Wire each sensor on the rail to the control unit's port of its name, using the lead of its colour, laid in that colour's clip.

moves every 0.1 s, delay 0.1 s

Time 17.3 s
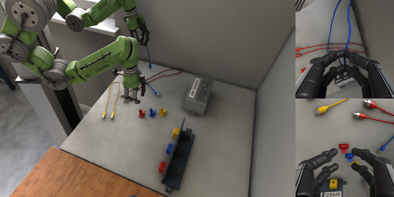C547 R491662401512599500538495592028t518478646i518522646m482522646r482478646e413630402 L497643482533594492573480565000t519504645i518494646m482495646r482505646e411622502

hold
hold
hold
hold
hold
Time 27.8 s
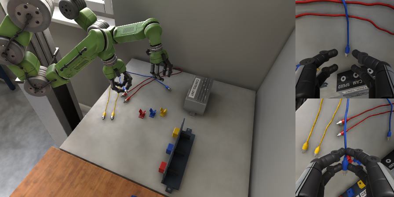C547 R475658413526597504585475546000t519495647i518509647m482511645r482488645e394635397 L525672448526594479578492562029t518522647i518478647m482478647r482522647e440632490

hold
Rt500538469 L498499501
R498499500
hold
L500500501
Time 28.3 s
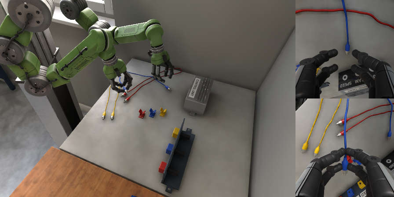C547 R475658413525597504585476546000t519496647i518508647m482511645r482488645e394635397 L526672447526594479579492561029t518522647i518478647m482478647r482522647e441632490

hold
hold
hold
L501507501504501505500
L504514502508500510500
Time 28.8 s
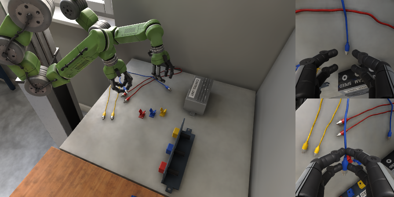C547 R476658413525597504585476546000t519496647i518509647m482511645r482488645e394635397 L526673447526594479579492561029t518522647i518478647m482478647r482522647e441632490

L506517502510500512500
L506518502511499512500
L505520501510499512500
L504521501508499510500
L501520501505500506500
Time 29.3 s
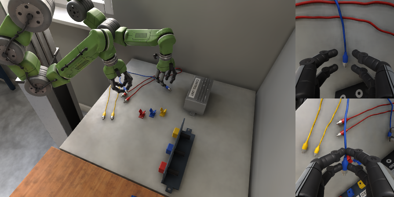C547 R476658413525597504585476546000t519496646i518509647m482511645r482488645e394635397 L529683449505600496580499560029t518522647i518478647m482478647r482522647e455626483

L499517501
L499509501
hold
hold
hold
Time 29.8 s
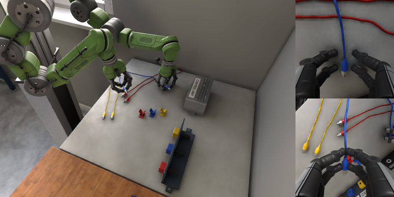C547 R475658413525597504585476546000t519496646i518509647m482511645r482488645e394635397 L529689449500600500580500560028t518522647i518478647m482478647r482522646e459625481

Lt500497500i500503500m500503500r500498500
Lt500495500i500505500m500505500r500495500
Lt500495500
Lt500495500i500505500m500505500r500495500
Lt500495500i500505500m500505500r500495500
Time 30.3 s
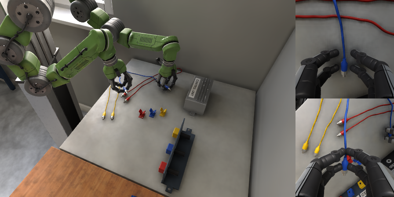C547 R475658413525597504585476546000t519496646i518509647m482511645r482488645e394635397 L529689449500600500580500560021t518518647i518481647m482482646r482519646e459625481

Lt500495500i500505500m500505500
Lt500495500i500505500m500505500r500496500
Lt500495500i500505500m500505500r500495500
Lt500495500i500505500m500499500r500501500
Lt500495500i500505500m500499500
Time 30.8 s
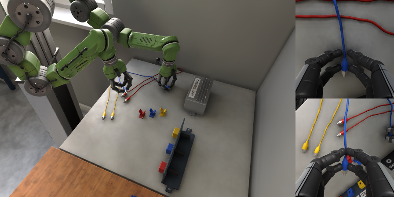C547 R475658413525597504585476546000t519496646i518509647m482511645r482488645e394635397 L529689449500600500580500560007t518511647i518488647m482486647r482515647e459625481

Lt500495500i500505500r500501500
Lt500495500i500505500
Lt500494500i500506500
Lt500495499i500504499
Lt500483491i500524487m500523490r500477490
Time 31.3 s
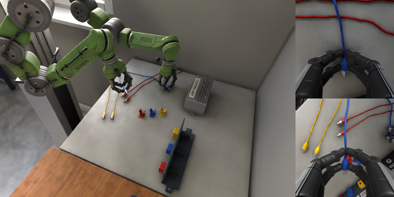C547 R475658413525597504585476546000t519496646i518508647m482511645r482488645e394635397 L529689449500600500580500560001t518507648i518490648m482485647r482516647e459625481

Lt500468478i500543468m500542473r500458473
L498502501t500460467i500553450m500551457r500449457
L498490502i500552451r500450458
R501498500 L498476503499498499500t500463470i500549454m500549458
R507494498500500499500 L500461507497494496500r500452460
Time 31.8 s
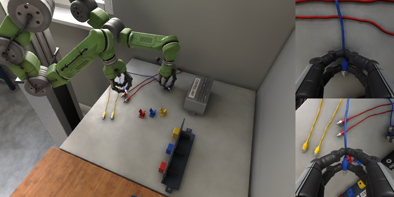C547 R475658413525597504585476546000t519496646i518508647m482511645r482488645e394635397 L529688449499600500580500560000t519504647i518494646m482488646r482511645e459625481

R514489495499499498500e507501503 L501452512495489494500e489492511
R522484493498499497500e523497507 L501447516493486492500e494494507
R528481491498498497500 L502445518493484491500
R531479490498498497500 L501445519493484491500
R531478489497498497500 L501445519494483491500
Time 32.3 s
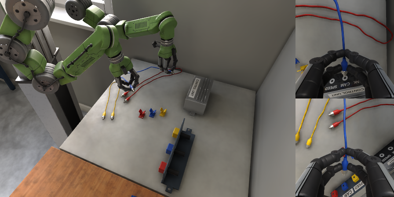C547 R485652410528596503583474548000t519496646i518508647m482511645r482488645e403634400 L530662455513599492566498575000t519504647i518494646m482488646r482511645e453623487

R530476490497498497500 L499446521494479492500
R529474491498498497500 L496448525494476493500
R527472492498497497500 L492454529494472496500
R525469493498496497500 L489462531494470499500
R521467496498496498500 L487470531493470501500
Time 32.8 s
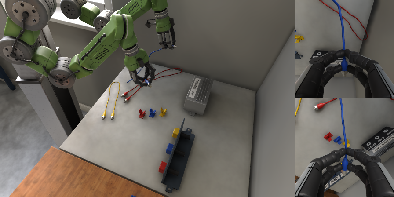C547 R502639405532595501580472553000t519496646i518508647m482511645r482488645e421627402 L530635468530595490530501595000t519504647i518494646m482488646r482511645e449619491

R517466499498496499500 L486476531493471501500
R512470500498497499500 L487481527493474501500
R508476500499497499500 L489485521495480501500
R504487500 L494491512497489501500
R501495500
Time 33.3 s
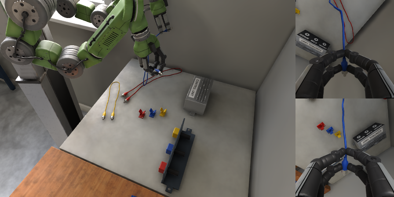C547 R511623404534594500576473559000t519496646i518508647m482511645r482488645e431614402 L523623482534594493483513598000t519504647i518494646m482488646r482511645e444614496

L499500500500499500500
hold
L499500500501500500500t499462469
hold
hold
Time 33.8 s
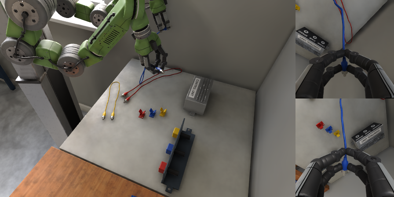C547 R512622403534594500575472560000t519496646i518508647m482511645r482488645e432613402 L523622483534594494479514597000t519504647i518494646m482488646r482511645e444613496

hold
B500500499
B504499490
B512496474
B519493459
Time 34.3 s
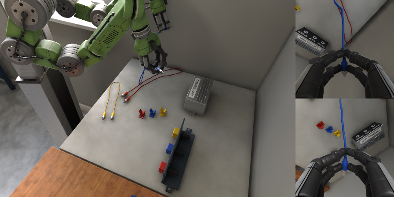C547 R511622402534594500576472559000t519496646i518508647m482511645r482488645e432613401 L524622482534594494480514597000t519504647i518494646m482488646r482511645e445613495

B521493456
B518495464
Li500548455 B509497482
hold
R491495505
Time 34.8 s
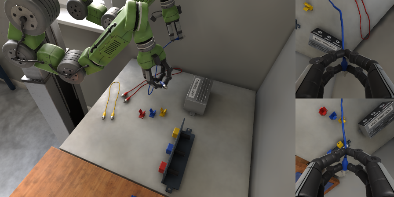C547 R515623383533594496583473549000t519496646i518508647m482511645r482488645e434613394 L537623461532594490492513599000t519504647i518494646m482488646r482511645e459613485

hold
hold
hold
hold
hold
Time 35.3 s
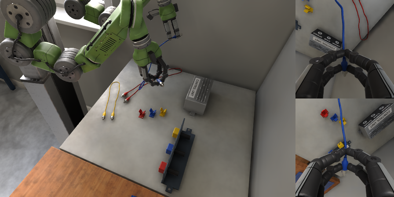C547 R512621386534594496583472549000t519496646i518508647m482511645r482488645e434613394 L534622463533594489492514599000t519504647i518494645m482488646r482511645e458613486

hold
hold
hold
hold
R503502496
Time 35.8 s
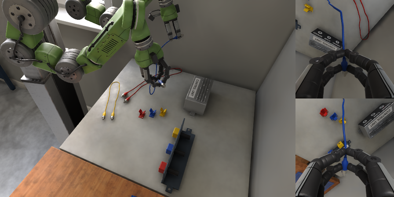C547 R512622385534594496583472549000t519496646i518508647m482511645r482488645e434613394 L535622462533594490492514599000t519504647i518494645m482488646r482511645e458613486

R507504491499499501500
R507504490
R505503491
R504502493499499500500
R504502494
